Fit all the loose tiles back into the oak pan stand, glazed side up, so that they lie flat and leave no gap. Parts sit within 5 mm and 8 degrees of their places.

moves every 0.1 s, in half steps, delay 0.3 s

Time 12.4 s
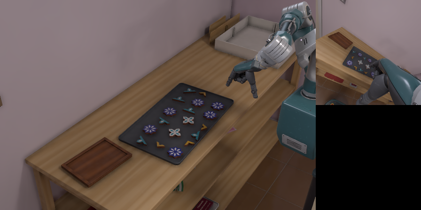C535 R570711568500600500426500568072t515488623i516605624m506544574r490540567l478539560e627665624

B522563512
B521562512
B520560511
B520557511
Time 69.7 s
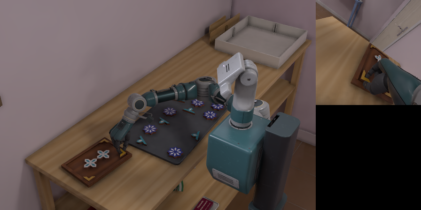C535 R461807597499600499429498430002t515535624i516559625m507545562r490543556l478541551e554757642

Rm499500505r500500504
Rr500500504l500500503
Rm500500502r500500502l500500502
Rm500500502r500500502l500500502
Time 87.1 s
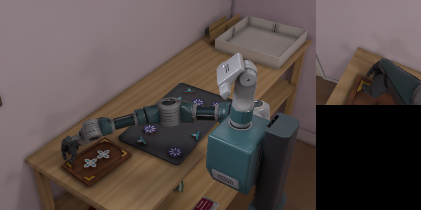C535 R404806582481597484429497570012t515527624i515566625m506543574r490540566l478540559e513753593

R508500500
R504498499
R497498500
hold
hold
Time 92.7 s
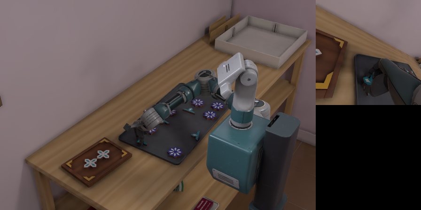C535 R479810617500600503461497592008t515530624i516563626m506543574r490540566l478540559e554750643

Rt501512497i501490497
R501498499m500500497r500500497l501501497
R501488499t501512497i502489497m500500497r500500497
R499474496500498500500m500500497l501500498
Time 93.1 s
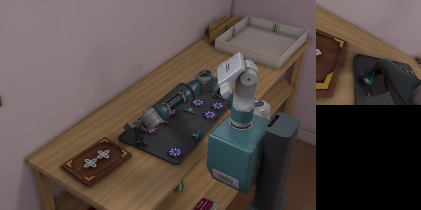C535 R479810617500600503461497592007t515530624i515561625m507544572r490540564l479540558e554750643

R486460489500494500500m500500497r500500497l500500498
R466454480500486500500
R442464467500476500500m500500497r500501497l500500498e465472481
R422476459501468501500
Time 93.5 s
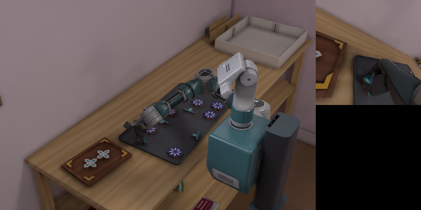C535 R478805616500600502459498591006t515531624i516561626m507544569r490540561l479540555e553747643

R413490452501464501500m500500497r500501498l500501498
R414502453500464500500
R428510462500470500500m500500497r500501498l500501498
R445516470500476503500
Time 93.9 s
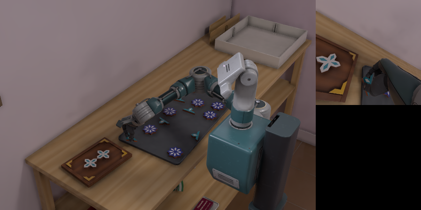C535 R465800610499600503443497582006t515531624i516561626m507544566r490541558l479540553e547744640

R468518479500484503500
R486516489m500501499r499502499e493504493
R494510494
hold
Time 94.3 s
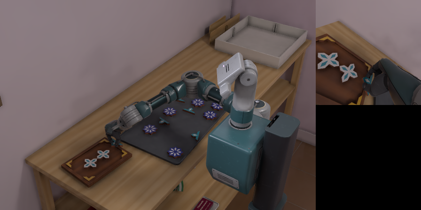C535 R450803603499600502427498568006t515531624i516561626m507544563r490542556l478541551e537746632

hold
R501498499500498500500
hold
hold
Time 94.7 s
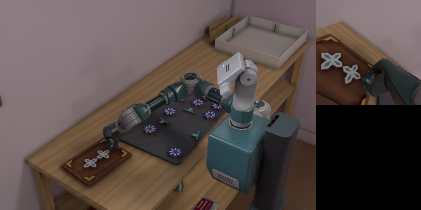C535 R449804602499600502426497568007t515531624i516561626m507545562r489543556l478541551e537746631

R501506499500502500500
R500514500
R501516501500502500500
R501510501
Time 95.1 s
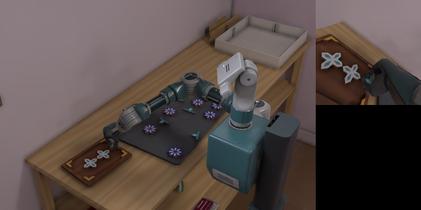C535 R449805602499600502426498567007t515531624i516561626m507545562r489543556l478541551e537746632

R503508500
R501506499
hold
R501500499
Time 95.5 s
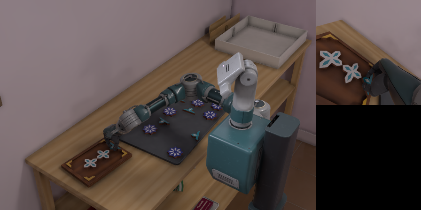C535 R449807603499600502427498568007t516531624i516561626m507545562r489543556l478541551e537748632

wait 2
Rt500506498i501494498
Rt499500500i500499500
Rt500499500i500501500
Rt500498500i500502500
Rt500498500i500502500
Rt500497500i500503500
Rt500494500i500507500m500499504r500498504l500500502
Rt499496500i499506500m500499506r500499503l500499503
Rm500500507r500498507l501498506
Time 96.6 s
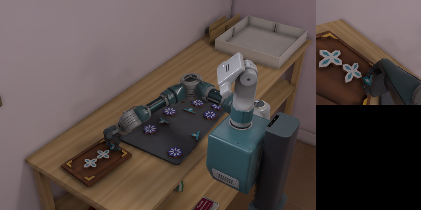C535 R450808603499600502427498568011t516528624i516564626m507545562r489543556l478541551e537748632

Rm500500506r500500504
R500492497m500500502r500500504l500500503
R501476499m500500502r500500502l500500502
R516464510m499500502r500500502
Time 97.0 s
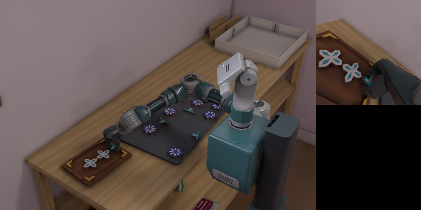C535 R450808603499600502427498568018t515524624i515570626m507544569r490541561l478540555e537748632

R538462530500502500500
R561470555m500500502r500500502l501500501e558476547
R582482574500504500500m500500502
R593492582500504500500r500499501l501500501
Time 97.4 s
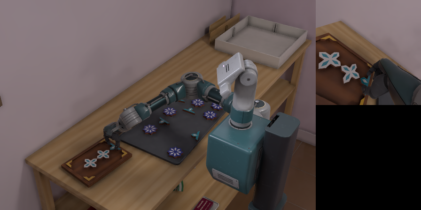C535 R452803605499600502427498568018t515524624i515570626m506544572r490541564l478540558e541745635

R596498585500504500500
R596500585501504499500e612494544
R596500585501504499500e617490536
R596500585500504500500e622496526
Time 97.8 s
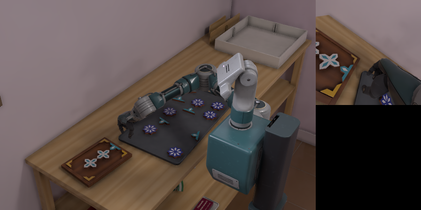C535 R470799621498600502429497570018t515524624i515571626m506543574r490541566l479539559e562743648

R596502585500506500500e624500517
R586510578e609498508
R569516561499502499500
R547518541499502499500
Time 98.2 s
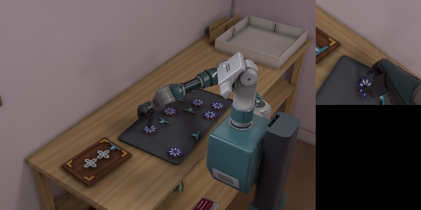C535 R491800640498600502431497572018t515524624i515571626m506543574r490540566l479539559e589742653

R527520521
R511516509
hold
R501500499
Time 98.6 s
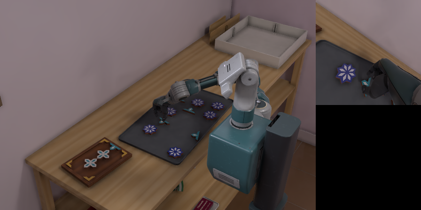C535 R504803652498600501432498574018t515524624i515571626m506543574r490540566l479539559e602743653

hold
hold
R500514497503500500500
R499528499
R499526499
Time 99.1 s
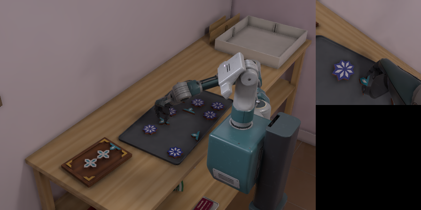C535 R505805653499600502432498574018t515524624i515571626m506543574r490540566l479539559e603743653

R500514497
R501506496
hold
hold
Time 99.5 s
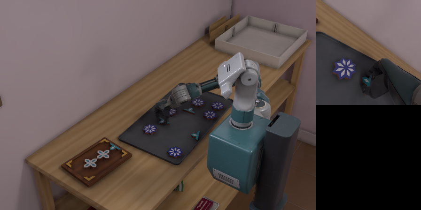C535 R505809653499600503432497574018t515524624i515571626m506543574r490540566l479539559e602745653

Rt500503500i500496500
Rt500505500i500494500
Ri500493500
Rt500504500i500493500
Rt500504500i500493500
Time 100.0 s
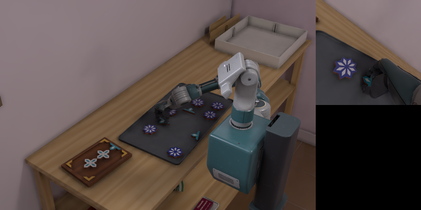C535 R505810653499600503432497574014t515526624i515568626m506543574r490540566l479539559e602745653

Rt500504500i501493500
Rt500501500i501496499
Rt500506498i501493497m500500499r500500499l500500499
Rt501510497i502489496m500500497r500500497l500500497
